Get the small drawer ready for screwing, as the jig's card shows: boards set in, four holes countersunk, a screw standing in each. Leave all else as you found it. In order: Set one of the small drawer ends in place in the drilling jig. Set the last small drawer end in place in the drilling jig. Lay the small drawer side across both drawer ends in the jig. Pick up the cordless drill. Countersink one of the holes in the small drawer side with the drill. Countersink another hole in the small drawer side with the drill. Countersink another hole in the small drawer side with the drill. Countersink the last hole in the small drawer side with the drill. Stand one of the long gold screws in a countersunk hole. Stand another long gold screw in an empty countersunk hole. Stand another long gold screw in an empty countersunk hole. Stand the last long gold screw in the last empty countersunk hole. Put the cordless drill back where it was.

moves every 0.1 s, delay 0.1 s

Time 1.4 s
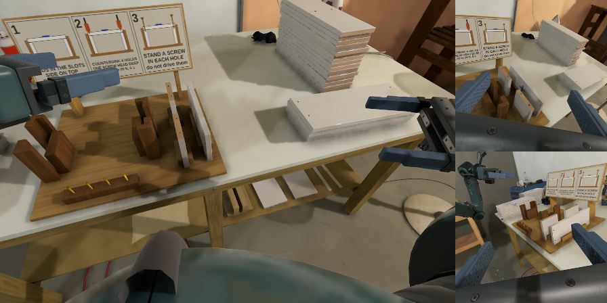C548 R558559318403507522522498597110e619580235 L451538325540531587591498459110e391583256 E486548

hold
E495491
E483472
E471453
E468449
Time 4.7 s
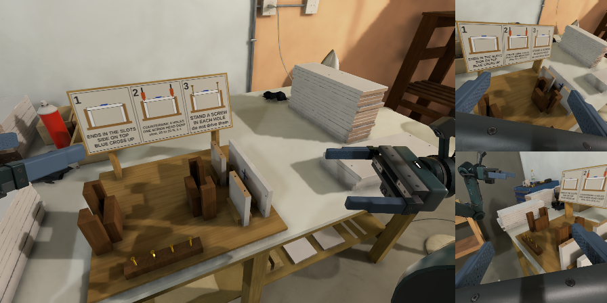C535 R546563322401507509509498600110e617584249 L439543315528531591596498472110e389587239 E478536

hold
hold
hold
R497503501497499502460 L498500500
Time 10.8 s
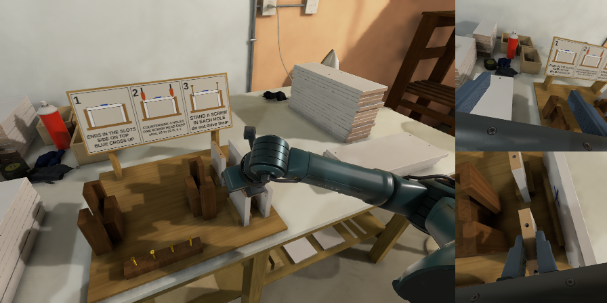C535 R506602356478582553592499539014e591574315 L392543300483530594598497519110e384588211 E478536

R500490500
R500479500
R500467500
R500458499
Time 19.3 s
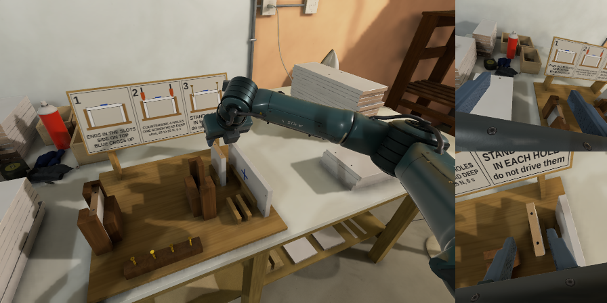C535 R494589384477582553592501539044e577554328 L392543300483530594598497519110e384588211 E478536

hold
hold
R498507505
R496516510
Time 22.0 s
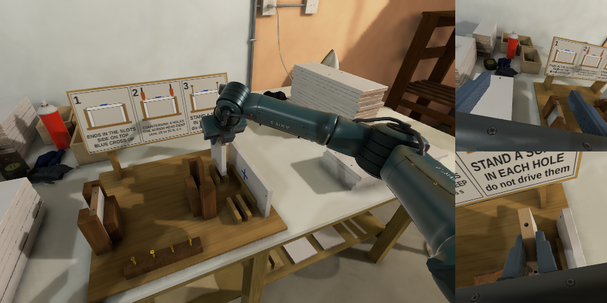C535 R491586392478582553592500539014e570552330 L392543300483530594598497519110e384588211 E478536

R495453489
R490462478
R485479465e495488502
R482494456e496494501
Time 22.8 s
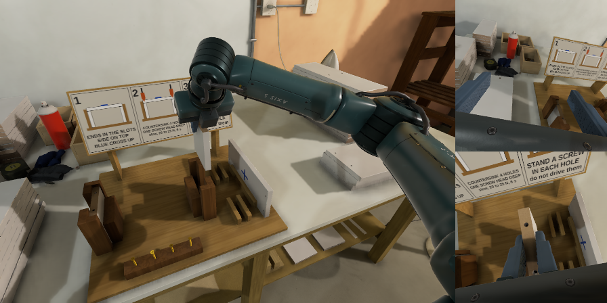C535 R480568366478582553592500539014e565545332 L392543300483530594598497519110e384589211 E478536

R497509492
hold
hold
hold
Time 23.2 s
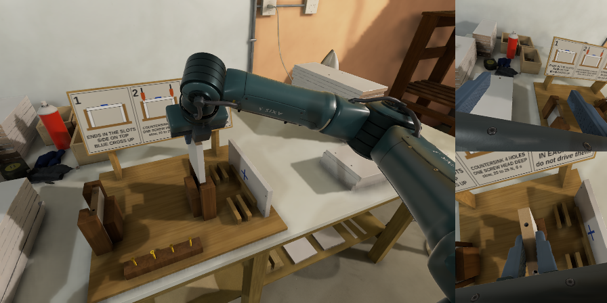C535 R479572363478582553592500539014e564546332 L392543300483530594598497519110e384589211 E478536

R501504500
R501509500
R501512500
R500514500
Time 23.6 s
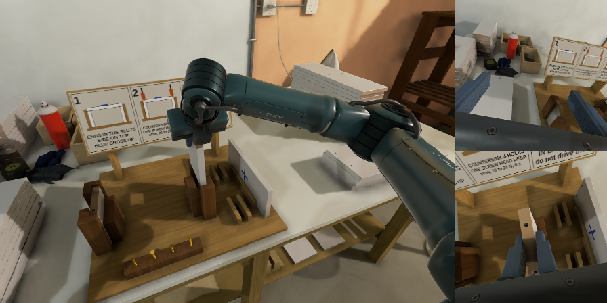C535 R479575363478582553592500539014e565548332 L392543300483530594598497519110e384589211 E478536

R500520499499500500500
R501526500
R501531500
R501532500
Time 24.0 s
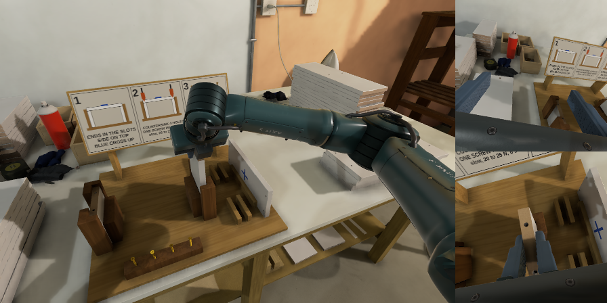C535 R479586363478582553592500539014e566553331 L392543300483530594598497519110e384588211 E478536

R500531499
R500530499
R500525499
R500518500
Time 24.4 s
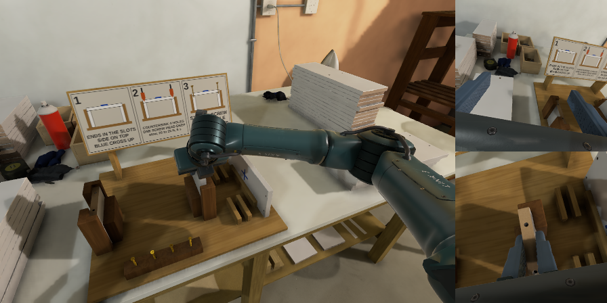C535 R479598363477582553592501539014e567560329 L392543300483531594598497519110e384588211 E478536

R500513500
R500511499
R500507499
hold
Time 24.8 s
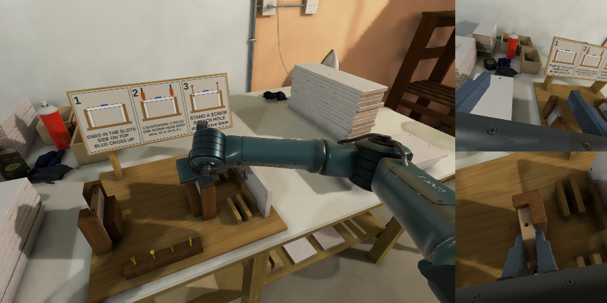C535 R479603363477582553592501538014e567562329 L392543300483530594598497519110e384589211 E478536

hold
R500502500500500499530
hold
R500500500
hold
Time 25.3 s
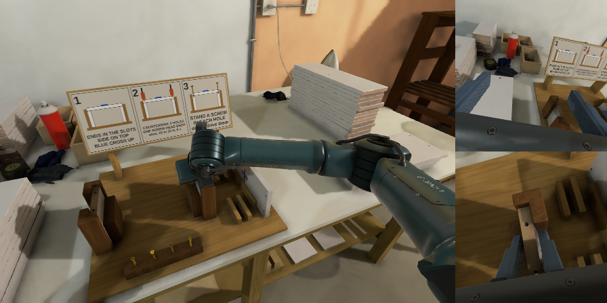C535 R479603363478582553592500538033e567562329 L392543300483530594598497519110e384589211 E478536

hold
R501500500
hold
hold
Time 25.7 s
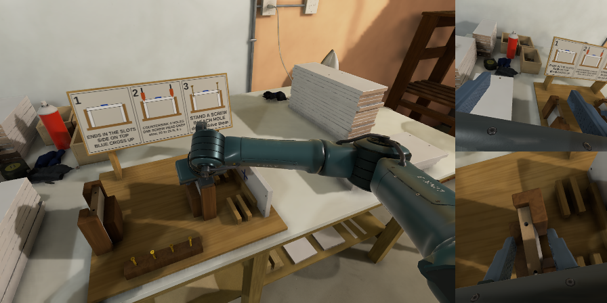C535 R479603363478582553592500538044e567562329 L392543300483530594598497519110e384588211 E478536

R501496498
R503489493
R510481491499500500500e510488501
R520476493496500499500
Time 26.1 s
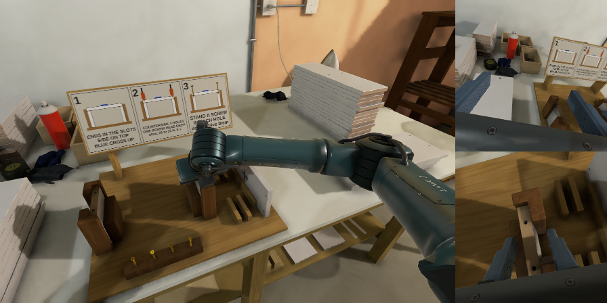C535 R481600361478582553592500539044e569559329 L392543300483530594598497519110e384589211 E478536

R531480502494500498500
R539491514493500497500
R542499522491500497500
R542501524491500497500 L500500500
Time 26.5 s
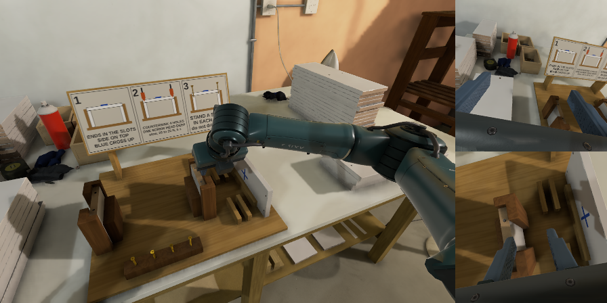C535 R495594364481587545592500539044e581554326 L392543300483530594598497519110e384588211 E478536

R541503524492500496500
R539508522492500496500
R530512517493500497500
R518516510
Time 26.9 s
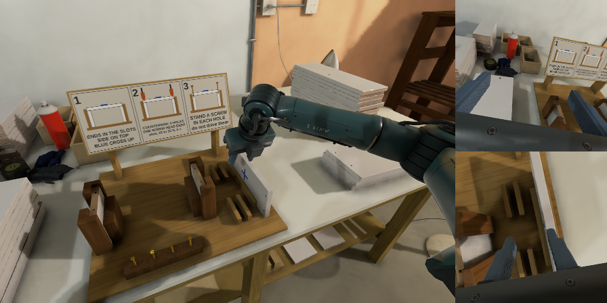C535 R512596374486593534592500539044e588553323 L392543300483530594598497519110e384588211 E478536

R507514504
R502507501
hold
R500500500
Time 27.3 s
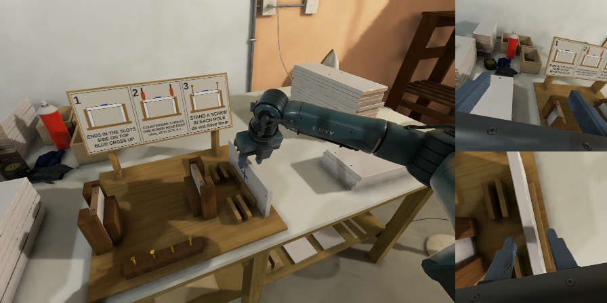C535 R515600376487594532592500539044e589554323 L392543300483530594598497519110e384588211 E478536

hold
R499504501499500500500
R498511503
R497519506
R496525508
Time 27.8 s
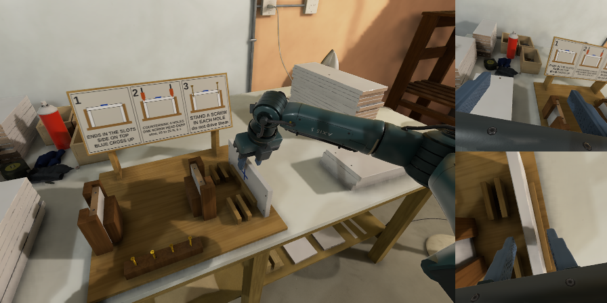C535 R515604377487594531592500539044e588556323 L392543300483530594598497519110e384588211 E478536

R496526508500500501500
R498521507
R499514504
hold
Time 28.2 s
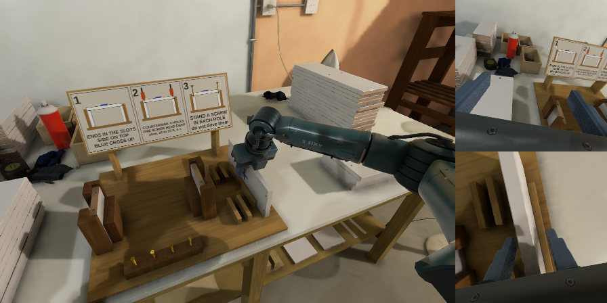C535 R513614380486594531592501539044e585560323 L392543300483530594598497519110e384588211 E478536

hold
R500500500500500500460
R500500500500500500460
R500500500500500500460
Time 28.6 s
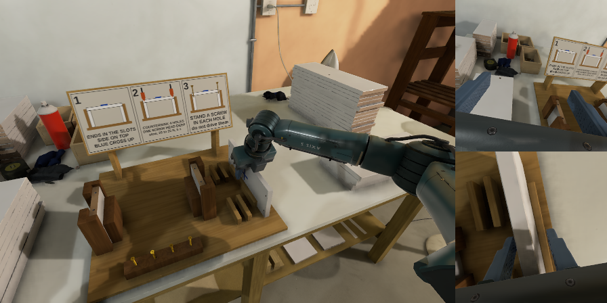C535 R513614380486594531592501539036e585560323 L392543300483530594598497519110e384588211 E478536

hold
hold
hold
hold
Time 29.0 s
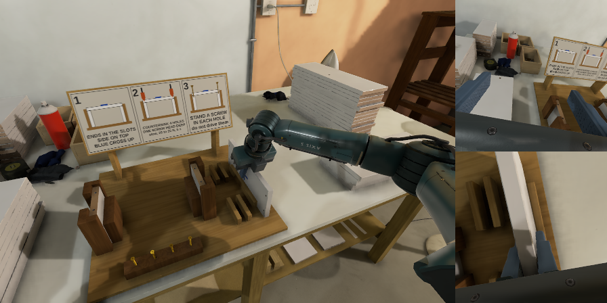C535 R513614380486594531592501539015e585560323 L392543300483530594598497519110e384588211 E478536

hold
R500490500
R500478499
R500464499499500503500e505485501
R500454497498500506500e508481500
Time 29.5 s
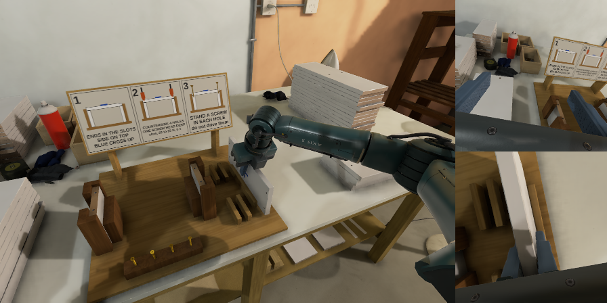C535 R513608380486594531592502539015e586557323 L392543300483531594598497519110e384588211 E478536

R498450494497499510500
R496452491496498514500
R493461489497497517500
R490472488498497517500
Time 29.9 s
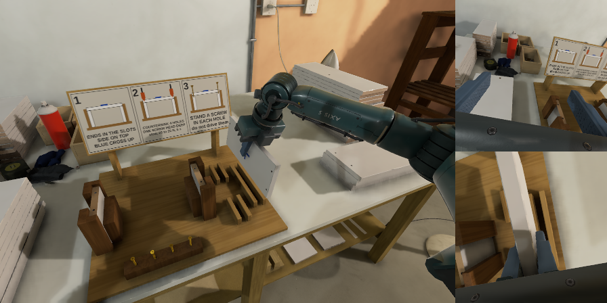C535 R512588377469592525590519540015e592551321 L392543300483530594598497519110e384588211 E478536

R487483488498496517500
R485489488499496518500
R485491487499496518500
R486491487499496518500
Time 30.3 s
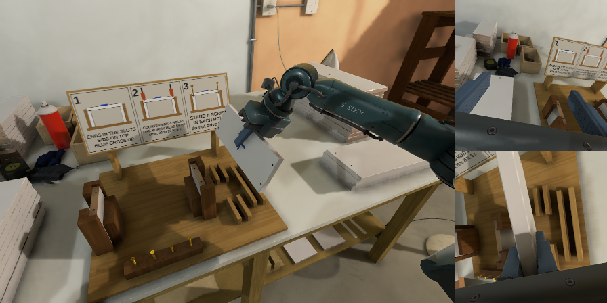C535 R506581372444580521579543544015e598553317 L392543300483531594598497519110e384588211 E478536

R486492488499496518500
R486492488498497518500
R485491488498497518500
R485491488498497518500
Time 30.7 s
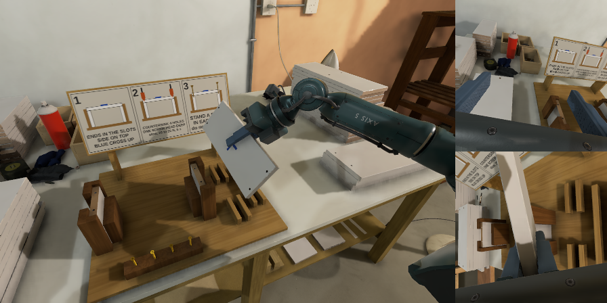C535 R500577366423563515561564546015e602557313 L392543300483530594598497519110e384588211 E478536

R485491489498498518500
R486491490498499518500
R486491490497499518500
R485491491496499518500
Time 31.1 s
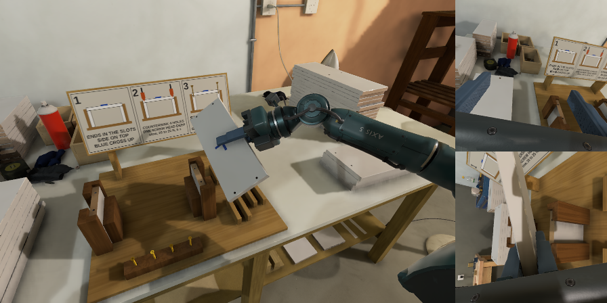C535 R494574361409540511540580545015e604562310 L392543300483530594598497519110e384588211 E478536

R485491492495501518500
R485492493495502518500
R485492495494502517500
R484492497492503516500
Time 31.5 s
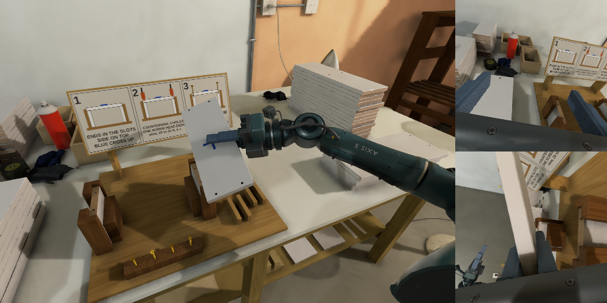C535 R487570358402514511517591538015e601572308 L392543300483530594598497519110e384588211 E478536

R484493499491505515500
R485494500491506514500
R485495501491507514500
R484495502490509513500
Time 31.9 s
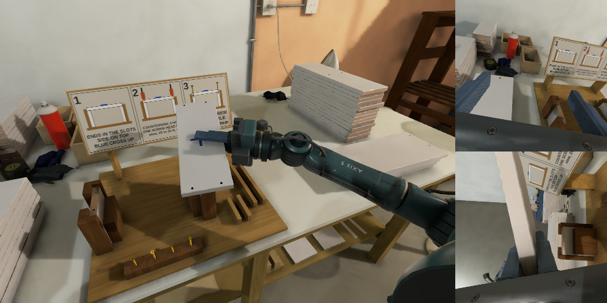C535 R480567358402494518499597524015e595582306 L392543300483531594598497519110e384588211 E478536

R484496503490510512500
R485498503490510511500
R486499504490512509500
R486500504490513508500
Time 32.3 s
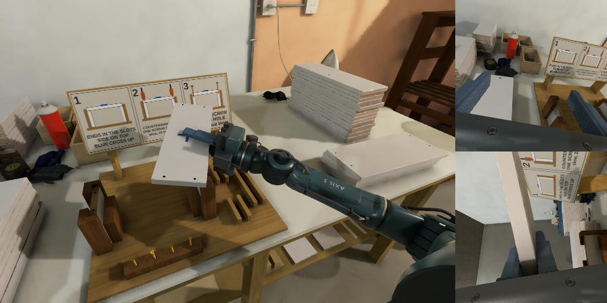C535 R474566359408481535484598510015e590587306 L392543300483531594598497519110e384588211 E478536

R486500504491514507500
R487502505491514505500
R488503504492515503500
R488506502492516502500
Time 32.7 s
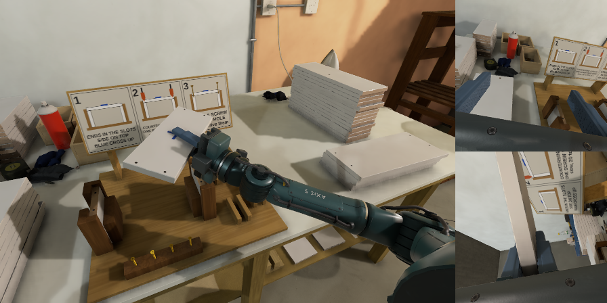C535 R468566361420480557476597500015e582588310 L392543300483531594598497519110e384588211 E478536

R488507499493517500500
R489508497495517499500
R490508496496518497500
R490510495497518496500
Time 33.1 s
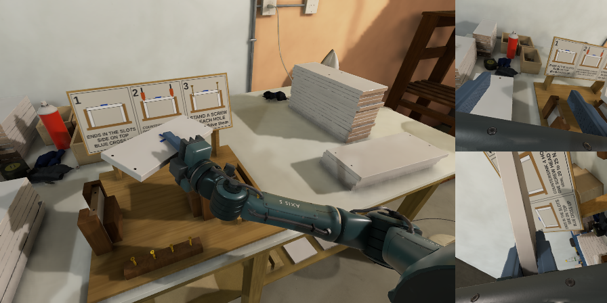C535 R463570361438487577476597497015e568594310 L392543300483531594598497519110e384588211 E478536

R490510493498517495500
R491510493498517495500
R492510492498517494500
R492511491498517494500
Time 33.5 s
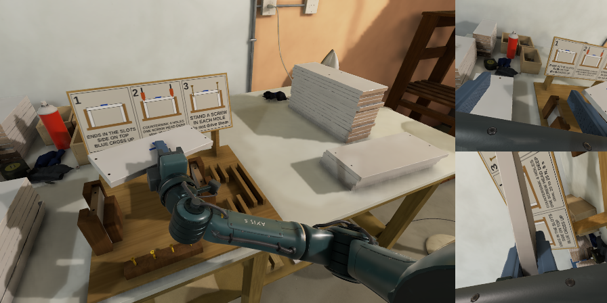C535 R458574358460495591483599498015e551600307 L392543300483531594598497519110e384588211 E478536

R492511490499517493500
R493511489500516493500
R494515489500515493500
R494520490499513493500
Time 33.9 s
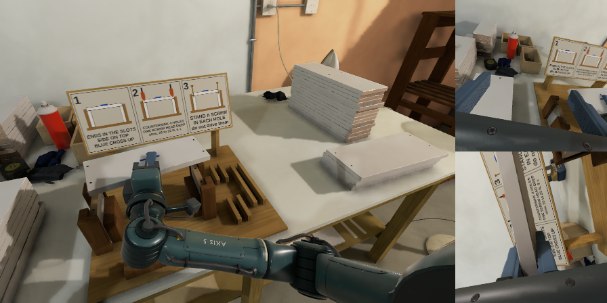C535 R455580354484499599494600500015e535602301 L392543300483531594598497519110e384588211 E478536

R496521494499508496500
R498520497500503499500
R500513499
R500504500500500500500
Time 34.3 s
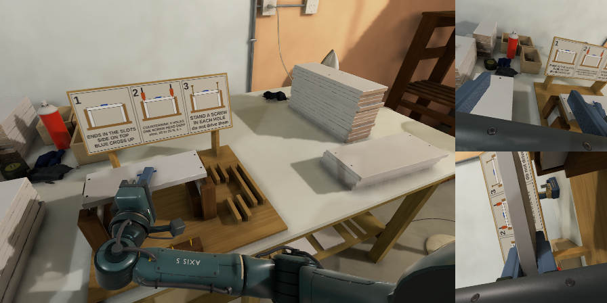C535 R454589351495500600499600499015e531603297 L392543300483531594598497519110e384588211 E478536

hold
R500499500
R500500500
R499503501501500500500
R498507501502501500500
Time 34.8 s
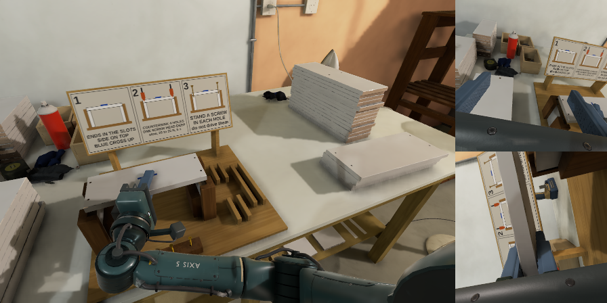C535 R454589351495500600499600499015e531603297 L392543300483530594598497519110e384588211 E478536

R498509501501501501500
R499508500
R500508500
R500508500
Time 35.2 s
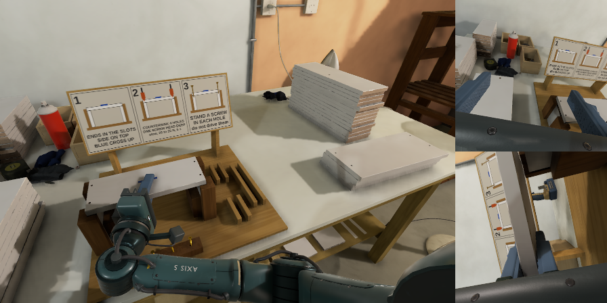C535 R453593352496499600498600501015e530604296 L392543300483531594598497519110e384588211 E478536

R500505500
hold
hold
R500502500500500500530
hold
